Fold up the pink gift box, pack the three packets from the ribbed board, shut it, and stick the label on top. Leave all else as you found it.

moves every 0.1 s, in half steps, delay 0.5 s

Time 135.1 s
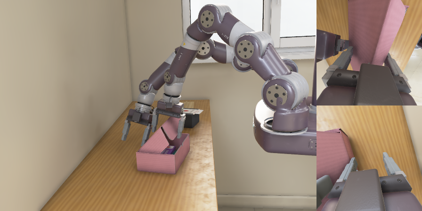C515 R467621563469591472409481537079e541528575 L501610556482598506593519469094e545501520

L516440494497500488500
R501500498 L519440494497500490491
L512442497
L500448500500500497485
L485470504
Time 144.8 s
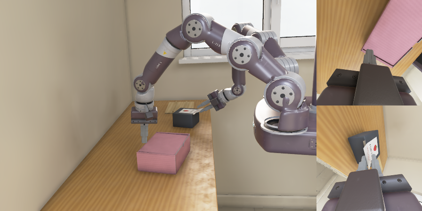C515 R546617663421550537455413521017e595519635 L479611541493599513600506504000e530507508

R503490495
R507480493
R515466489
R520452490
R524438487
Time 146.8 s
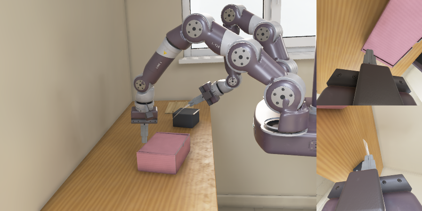C515 R529597616420550532453414518000e578499600 L479611541493599513600506504000e530507508

R464508393
R467510395
R468510396
R471510400
R475508418498498499500
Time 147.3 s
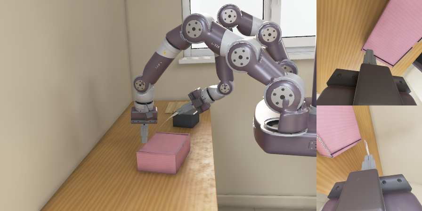C515 R515598587418550528453413516000e566500573 L479611540493599513600506504000e530507508

R483506441
R492502470
hold
hold
hold
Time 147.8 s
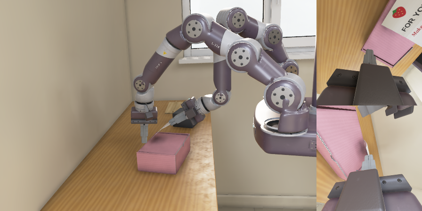C515 R506601561418550529453413516000e564503550 L479611540493599513600506504000e530507508

hold
hold
R503498502
hold
R503498502
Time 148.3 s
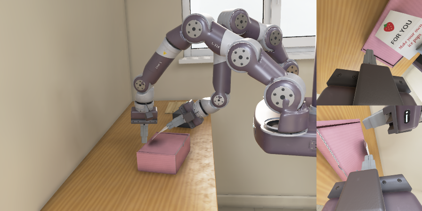C515 R504602555418550528452414516000e565505545 L479611540493599513600506504000e530507508

hold
R502498501
R502500501 L503498502
R502506501 L510498514
R503512502 L517500527
R506520502 L521502542
R512526501 L523504553
R517528497 L523506561
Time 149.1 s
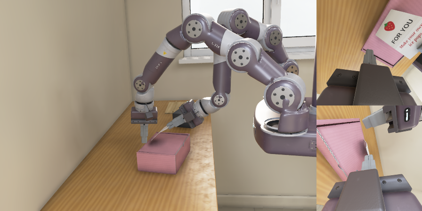C515 R504602556418550528452414516000e565505545 L479611540493599513600506504000e530507508

R518528496 L522508562
R516528494 L522512558
R512526497 L519518553
R508518499 L515524538
R506510499 L509524521
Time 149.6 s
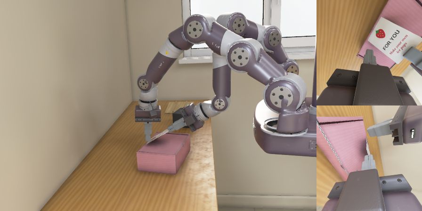C515 R505606556418550528452414516000e562508544 L483611549493599513600506504000e532508513

L506522509
R502500497500500500516 L503520502
L501512498
hold
R502498501
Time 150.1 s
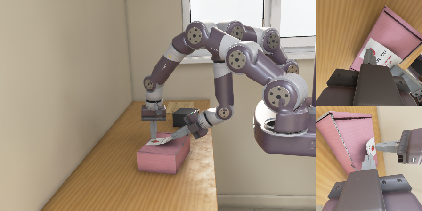C515 R508613555418550528453413516000e560515541 L488616562493599513600506504000e534513521

hold
R507496500497500493500
R513494499495500487500
R523492502492500477503
R530490507491500471507
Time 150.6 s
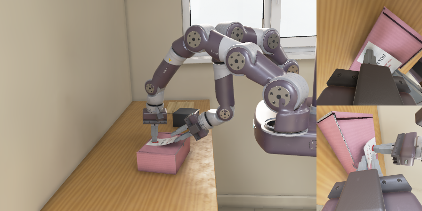C515 R508614555418550528453413516016e560515540 L488619564493599513600507504000e533516523

R535486527491498474500
R537482548494500481510
R537480568497500488500
R537480583499500492523
R535482599
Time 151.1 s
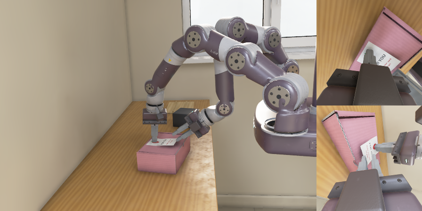C515 R511613555423558526445419519016e562510543 L488619564493599513600506504000e533516523

R531482611501502498525
R531484618
R529484617502500501513
R525488596
R517490569503502502500 L501506498
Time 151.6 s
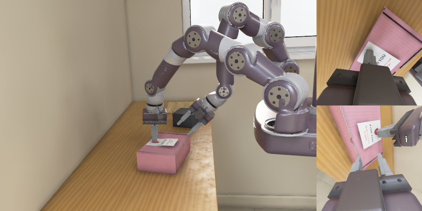C515 R520609568433571522433430522056e568498558 L488619564493599513600506504000e533516523

R509494536
hold
R500498500
R501498498500500500500
hold
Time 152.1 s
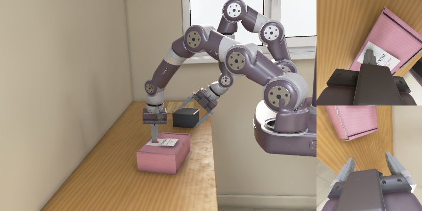C515 R528605597433571521432430522094e574495582 L488619564493599513600506504000e533516523

hold
hold
hold
R500498497
R498498496
hold
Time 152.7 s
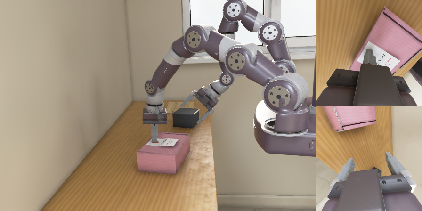C515 R529604601433571522433429522094e575494585 L488619564493599513600506504000e533516523

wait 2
L504496498
L511488495
L527482490
L542484486
L538498488
L523512492
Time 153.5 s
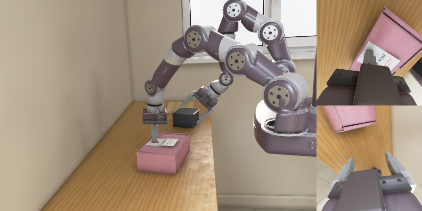C515 R528604601433571522433429522094e575494585 L488619564493599513600506504000e533516523

L511518495
L504516498
L501508498
L502504497
L505496496
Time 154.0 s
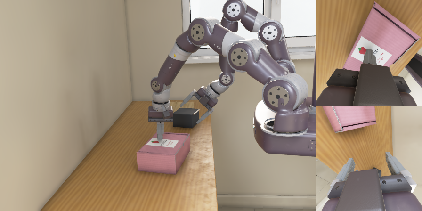C515 R528604601433571522433429522094e575494585 L495617562493599513600507504000e537510522

L512486494
R501498498 L530482489
L547484482
L543498484
L529512491
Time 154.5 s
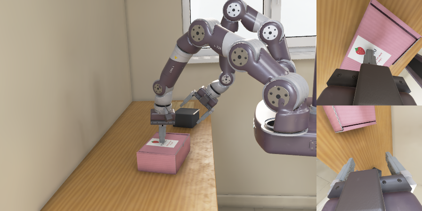C515 R528604601433571522433429522094e575494585 L496619561493599513600507504000e537511522

L513520495
L505520496
hold
L501508498
hold
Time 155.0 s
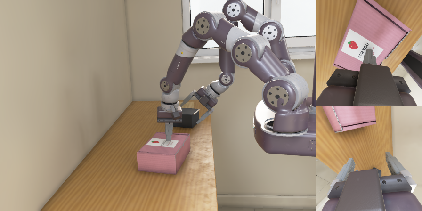C515 R528604601433571522433429522094e575494585 L504617559493599513600507504000e541506521

hold
L501494498
L502480494500500500510
L499462477500496500500
L497452453498490499524
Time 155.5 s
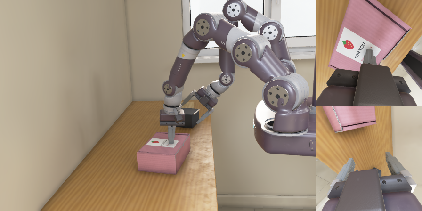C515 R528604601433571522433429522094e575494585 L505620558493599513600507504000e541507522

L490454421497484498500
L487460395494480498525
L486466379494476498500
L485466376494474498524e501464437
Re503500500 L485466376492476497500e500466438
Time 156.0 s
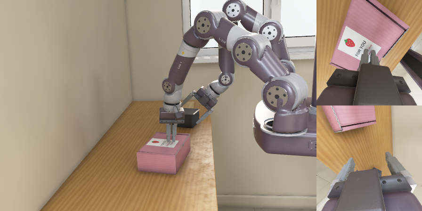C515 R528605601433571522433429522094e575494585 L505617558493599513600506504010e542504519

L485468381491476499511
L488474403493480500500
L493482431494486498500
L497490463496492499500
hold
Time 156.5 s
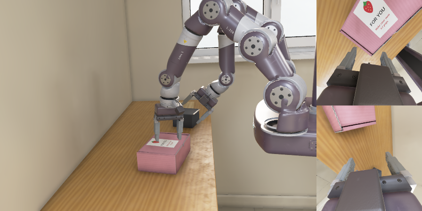C515 R528604601433571522433429522094e575494585 L501606531493599508597505523083e543494504

L501498498
hold
hold
hold
L501498498
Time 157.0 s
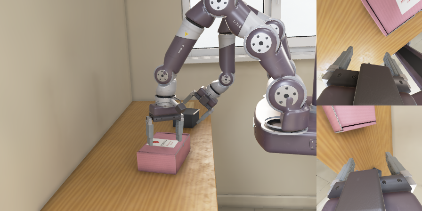C515 R528604601433571522433429522094e576494585 L498600510494600503593505536094e544489493

hold
hold
hold
hold
hold
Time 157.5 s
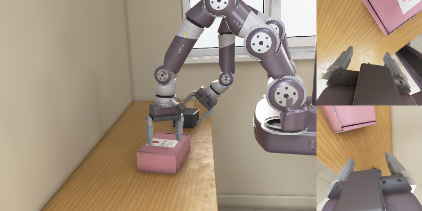C515 R528604601433571522433429522094e576494585 L498600509493600502593505537094e545489493

hold
hold
hold
hold
hold
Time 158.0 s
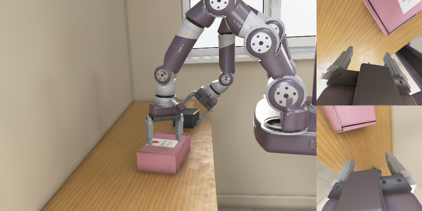C515 R528604601433571522433429522094e576494585 L498600509493600502593506537094e545489493

done
